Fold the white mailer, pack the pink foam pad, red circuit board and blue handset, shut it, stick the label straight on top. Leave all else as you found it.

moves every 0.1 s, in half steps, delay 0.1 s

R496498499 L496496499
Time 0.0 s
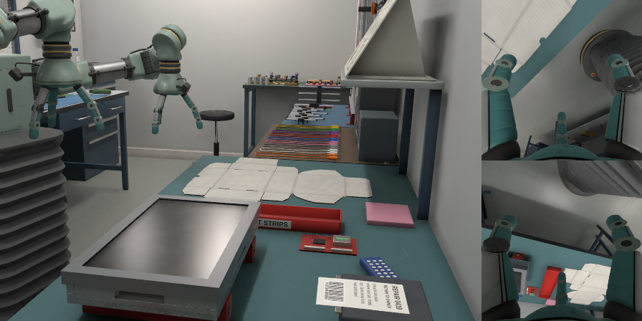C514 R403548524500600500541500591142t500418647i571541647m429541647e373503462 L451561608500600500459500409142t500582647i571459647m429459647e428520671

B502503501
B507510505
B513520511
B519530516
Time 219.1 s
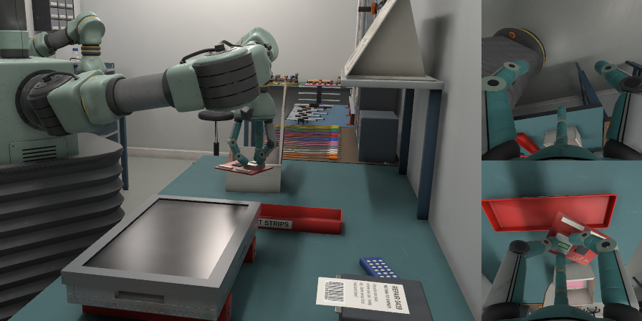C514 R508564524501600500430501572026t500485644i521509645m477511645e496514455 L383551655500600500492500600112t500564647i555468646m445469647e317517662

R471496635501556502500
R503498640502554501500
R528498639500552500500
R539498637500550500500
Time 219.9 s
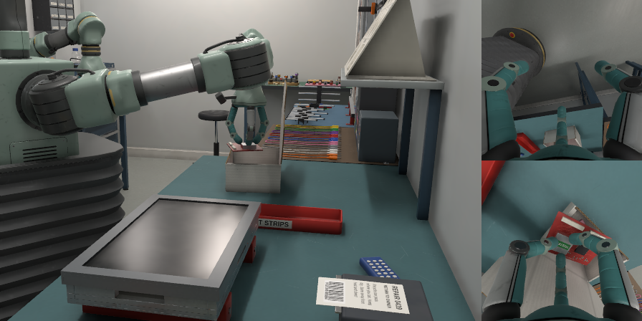C514 R507564576499600499492501600026t500485644i521509645m477511645e502511506 L383551655500600500492500600112t500564647i555468646m445469647e317517662

R527534589501534498500
R511578534
R504606495502502499500
R502606486t500499500i495500498m505499498
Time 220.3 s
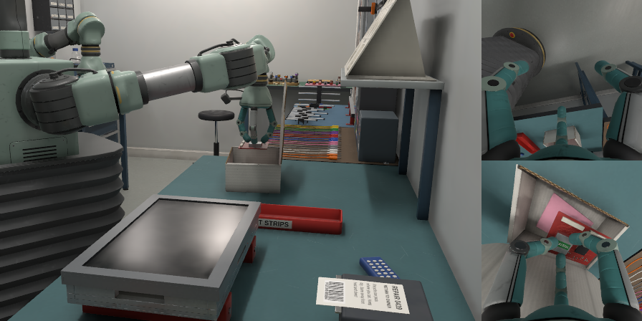C514 R512570595499600499516502599026t500485644i521509645m477511645e497515526 L383551656500600500492500600112t500564647i555468646m445469647e317517662

R500582492502498499500
R499556496
R498526499t500497501i499502500m501502500
R499510498t500497501
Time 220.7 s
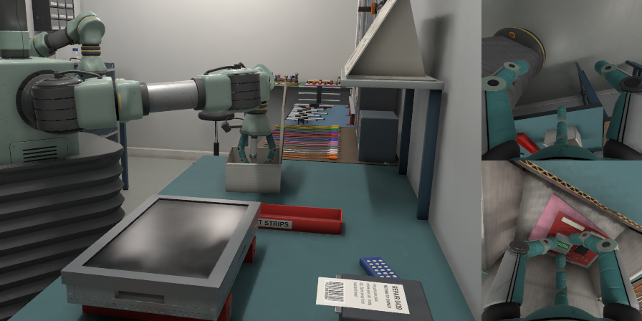C514 R512587593500600500515500599026t500484644i521510645m477511645e499526524 L383551655500600500492500600112t500564647i555468646m445469647e317517662

Rt500498501m502501500
Rt500501500i497499499m504499499
Rt500502499i495498498m505498498
Rt500503499i494498498m506497498
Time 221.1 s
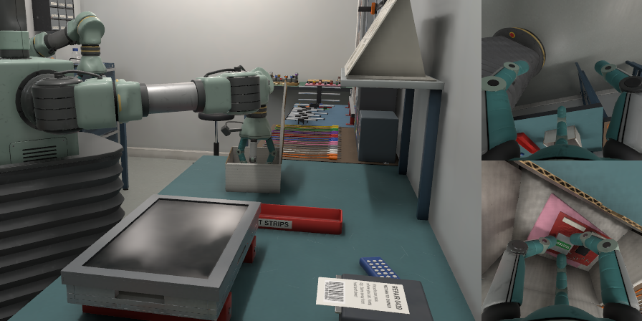C514 R512589594500600500515500599028t500482644i521511645m478512645e499527524 L383551655500600500492500600112t500564647i555468646m445469647e317517662

Rt500503499i492497497m507497497
Rt500504498i491497496m509496496
hold
Rt500500499i493498498m507498498
Rt500497501i495500498m505500498
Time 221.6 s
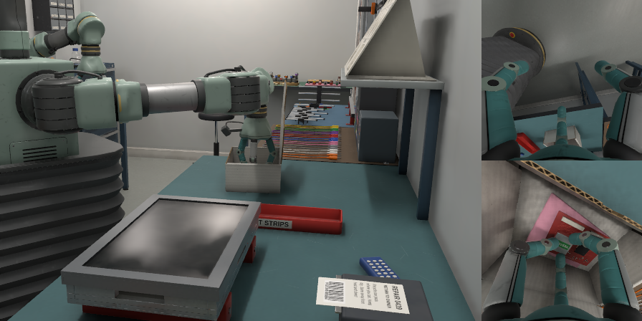C514 R512589594500600500515500599024t500487642i521509644m477510645e499527524 L383551655500600500492500600112t500564647i555468646m445469647e317517662

Rt500490503i500503500m501502500
Rt500485504i504506502m497505502
Rt500487503i506506502m496505502
hold
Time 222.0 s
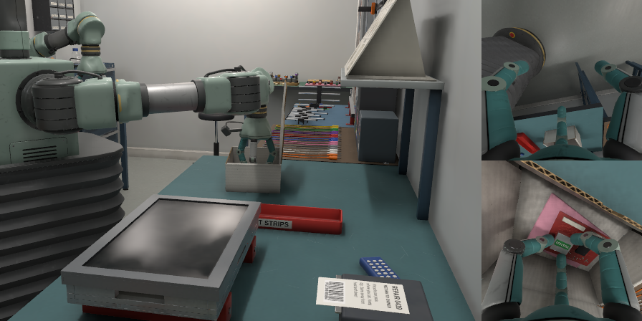C514 R512589594500600500515500599033t500477645i522512645m477512645e499527524 L383551655500600500492500600112t500564647i555468646m445469647e317517662

hold
Rm499500500
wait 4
R501498496
hold
hold
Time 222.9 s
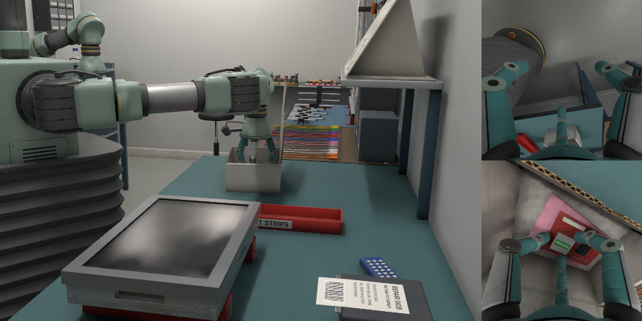C514 R512589594500600500515500599045t500470647i527516647m473515647e499527524 L383551655500600500492500600112t500564647i555468646m445469647e317517662

R499498496
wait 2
R501460498t500494500i505503500m495503500
R500418500500502500500t500485500i512507500m488507500
R501368504t500483500i514508500m485509500
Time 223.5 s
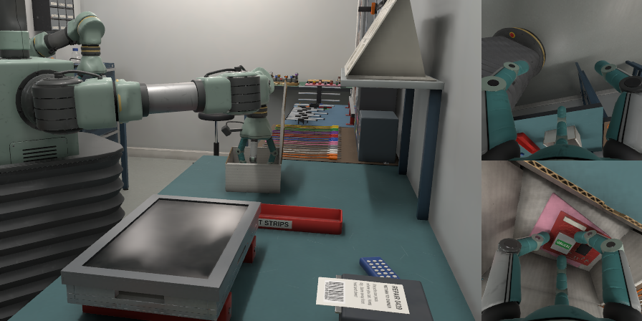C514 R513588593500600500515500599047t500468647i528516647m472516647e499527524 L383551655500600500492500600112t500564647i555468646m445469647e317517662

R497354495500498500500
R485394450500484500500
R472454399500468500500
R465498364500458500500
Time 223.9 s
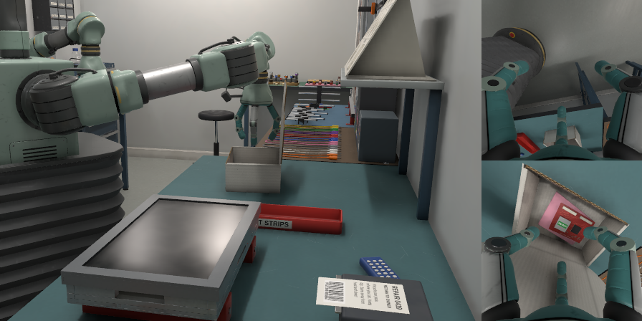C514 R512564592500600500512500599079t500452647i541524647m458524647e498511522 L383551655500600500492500600112t500564647i555468646m445469647e317517662

R463504357501456502500
R459504358499456502500
R454500360499454502500
R458500360498454499500
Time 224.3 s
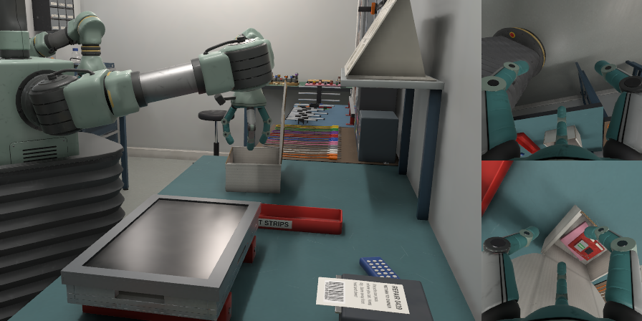C514 R505564566500600501485499599080t500452647i541524647m458524647e503511495 L383551655500600500492500600112t500564647i555468646m445469647e317517662

R467500356499452502500
R495500355499450502500
R527500358499450502500
R556498366498452499500
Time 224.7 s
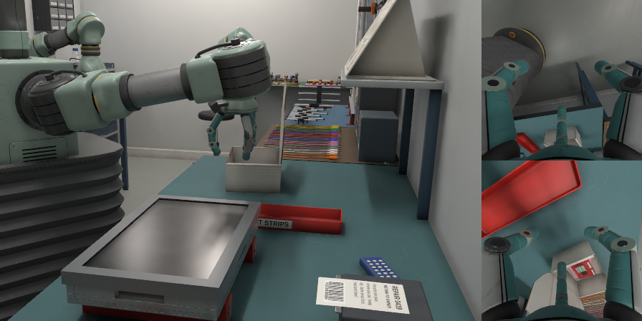C514 R500564539500600501455499589081t500452647i541524647m458524647e500513468 L383551655500600500492500600112t500564647i555468646m445469647e317517662

R574498375498454499500
R583498382498454499500
R582498384498454499500
R580498383498454499500
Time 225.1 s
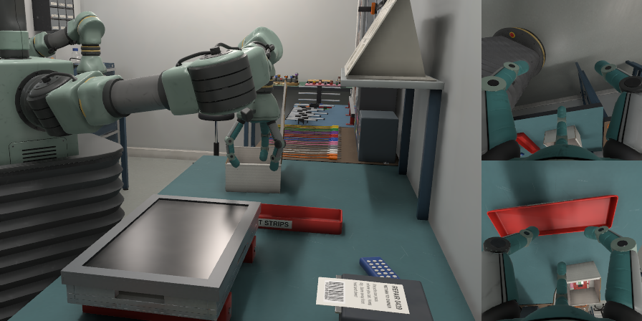C514 R513564515500600501430499571081t500452647i541524647m458524647e493516448 L383551655500600500492500600112t500564647i555468646m445469647e317517662

R581498381500454500500
R581498381500454500500
R581498381499454498500
R581496381499454498500
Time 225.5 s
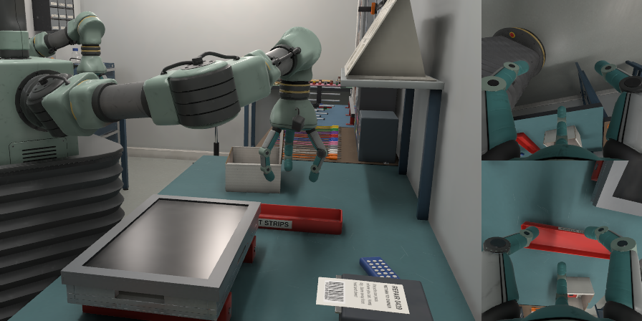C514 R529564493499600501412498547081t500452647i541524647m458524647e487519438 L383551655500600500492500600112t500564647i555468646m445469647e317517662

R581496381499454498500e497490497
R581496381499454498500
R581496381499454498500
R574496390499456498500
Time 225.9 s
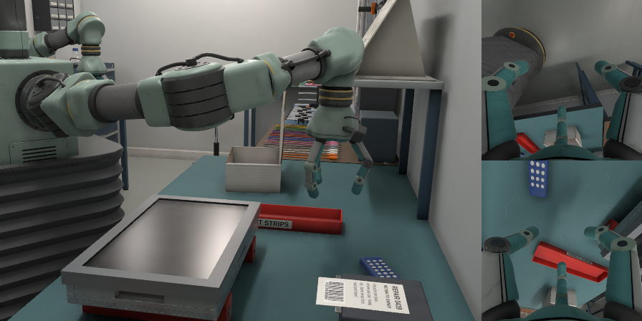C514 R545564470499600501402499519081t500452647i541524647m458524647e485519436 L383551655500600500492500600112t500564647i555468646m445469647e317517662

R566494404499460498500
R559494417497466497500
R541494443497476497500
R520494472
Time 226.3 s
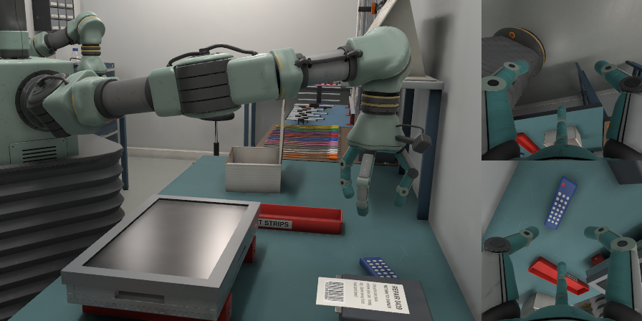C514 R558564451499600501400499493081t500452647i541524647m458524647e489515443 L383551655500600500492500600112t500564647i555468646m445469647e317517662

hold
hold
hold
hold
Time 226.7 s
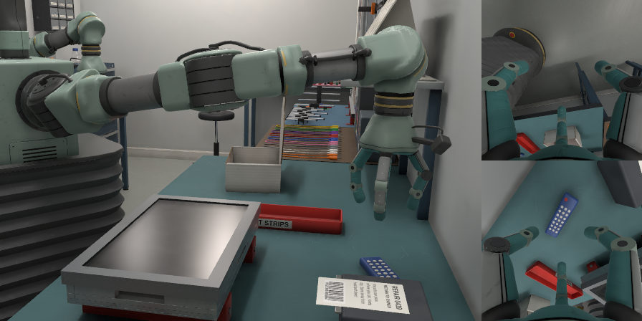C514 R561564447500600500401500488081t500452647i541524647m458524647e491514446 L383551655500600500492500600112t500564647i555468646m445469647e317517662

hold
R497498503
hold
R495496503
hold
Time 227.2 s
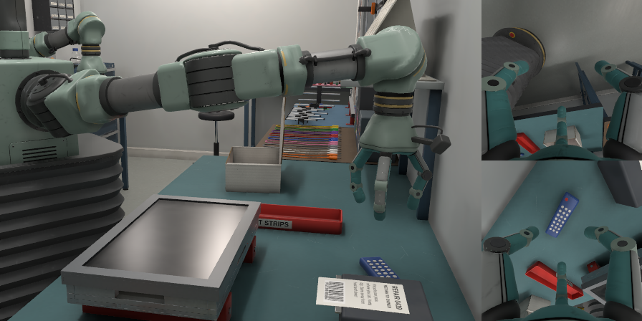C514 R561564447500600500401500488081t500452647i541524647m458524647e491515446 L383551655500600500492500600112t500564647i555468646m445469647e317517662

hold
hold
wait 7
R495552495
R497606489
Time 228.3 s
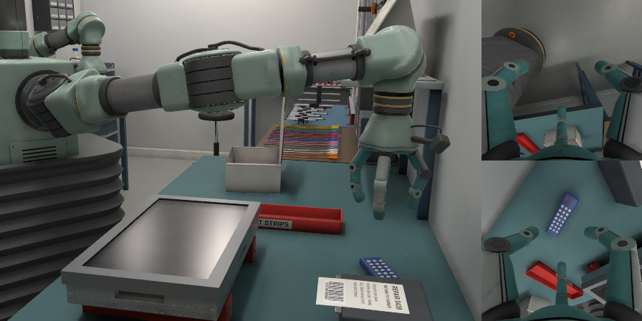C514 R561564448500600500401500488081t500452647i541524647m458524647e491515446 L383551655500600500492500600112t500564647i555468646m445469647e317517662

R496638484500502500500
R498628491
R497596497
R498562501
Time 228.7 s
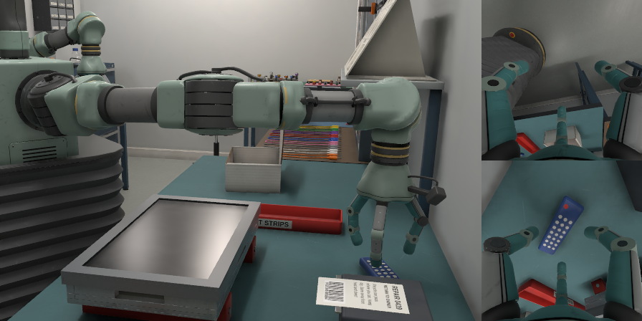C514 R561587446499600500401499488081t500452647i541524647m458524647e491525443 L383551655500600500492500600112t500564647i555468646m445469647e317517662

R498526501
hold
R496498499
hold
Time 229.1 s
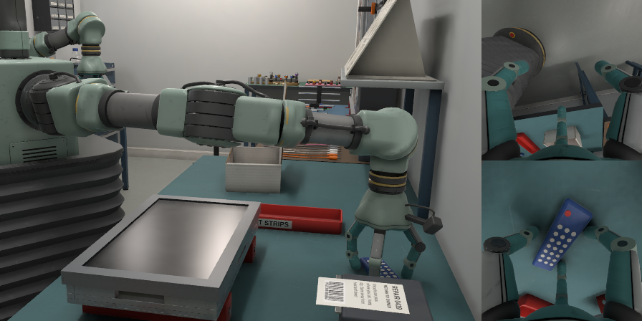C514 R561595446500600500401500488081t500452647i541524647m458524647e491528443 L383551655500600500492500600112t500564647i555468646m445469647e317517662

hold
Rt500505500i496497500m504497500
hold
Rt500505500i496498500m504498500
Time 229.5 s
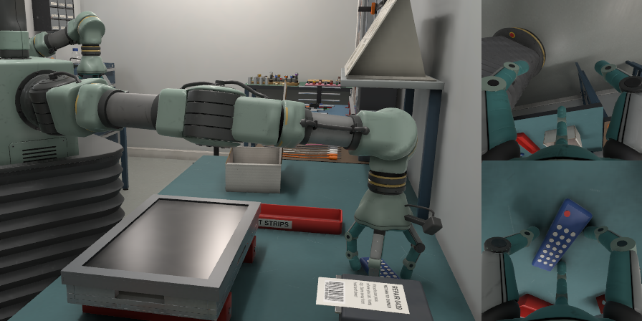C514 R561595446500600500401500488079t500452647i541524647m458524647e491528443 L383551655500600500492500600112t500564647i555468646m445469647e317517662

Rt500505500i496498500m504498500
Rt500505500i496498500m504498500
Rt500505500i496498500m504498500
Rt500505500i496498500m504498500
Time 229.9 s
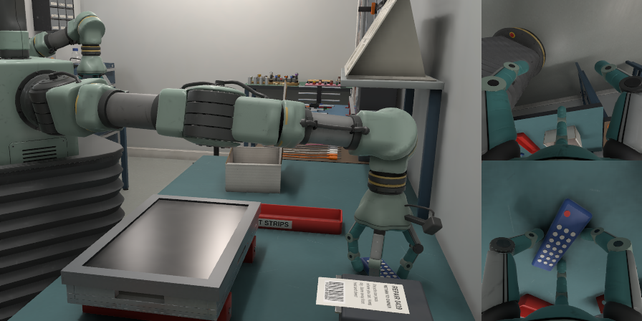C514 R561595446500600500401500488066t500460647i536520647m464521647e491528443 L383551655500600500492500600112t500564647i555468646m445469647e317517662

Rt500505500i496498500m504498500
Rt500505500i496497500m504497500
Rt500500499i500499500m504497500
Rt500499500m504497500
Rm505497500
Rm505497500
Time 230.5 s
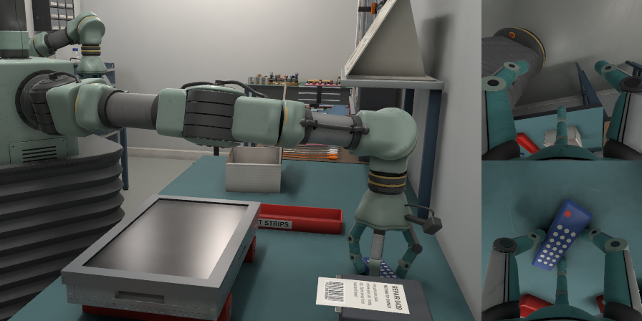C514 R561595446500600500401500488058t500462647i533519647m469518647e491528443 L383551655500600500492500600112t500564647i555468646m445469647e317517662

Rt500506498i493496498m505496498
Rt500512497i487493496m510493496
Rt500516495i483490494m514490494
Ri488491496
Rt500517495i492490497m511489495
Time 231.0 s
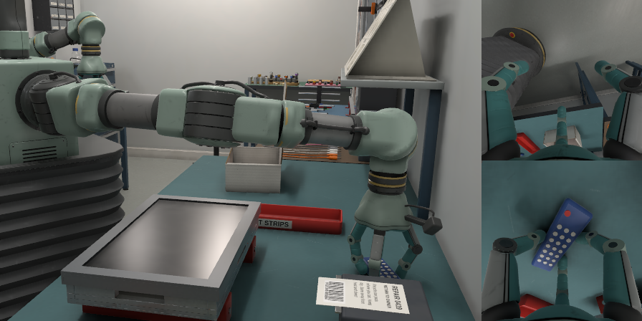C514 R561595446500600500401500488048t500464646i525517645m475517645e491528443 L383551655500600500492500600112t500564647i555468646m445469647e317517662

Rt500516496i495490498m507489497
Ri496489498m506488497
hold
R498492501i496489497m505487496
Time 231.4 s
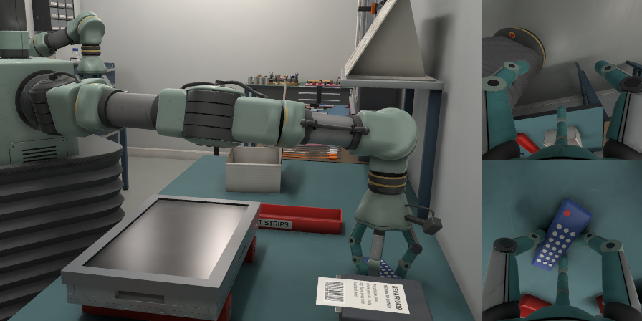C514 R561595446500600500401500488045t500463647i523516645m478516645e491528443 L383551655500600500492500600112t500564647i555468646m445469647e317517662

R498468501
R498440501i497489497m504487496
R498406501
R496382501
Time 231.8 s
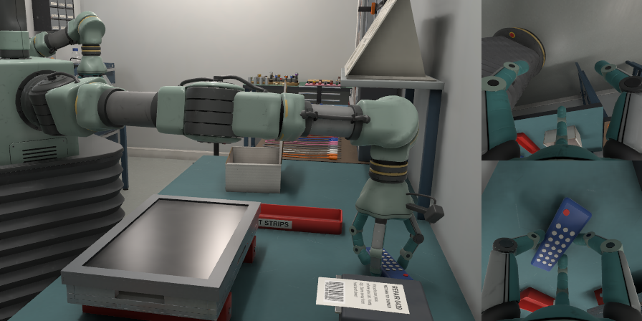C514 R561589446500600500401500488045t500463647i523515645m478515645e491526442 L383551655500600500492500600112t500564647i555468646m445469647e317517662

R498370501t500517495i498489498m503487497
R496376501
R496418501
R496462501i499489498m502487497
